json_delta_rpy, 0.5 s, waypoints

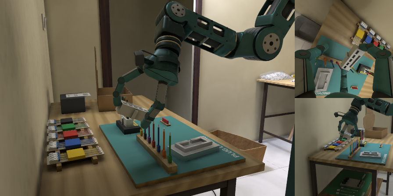R 602 -37 152, 42 -19 -89, -3 -98 20, 91, tips 0 -55 152, 46 27 152, -46 27 152. Base. Camera 779 470 302, -36 -91 -21, -93 37 -1

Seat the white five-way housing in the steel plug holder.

{"arm": {"position": {"x": -40.9, "y": -4.0, "z": 9.6}, "rotation": {"roll": -14.4, "pitch": -3.2, "yaw": 28.8}, "grip": 0.51, "thumb": {"thumb_x": 0.0, "thumb_y": 0.2, "thumb_z": 0.0}, "index": {"index_x": -7.0, "index_y": -4.4, "index_z": -0.5}, "middle": {"middle_x": 7.0, "middle_y": -4.0, "middle_z": -0.2}}}
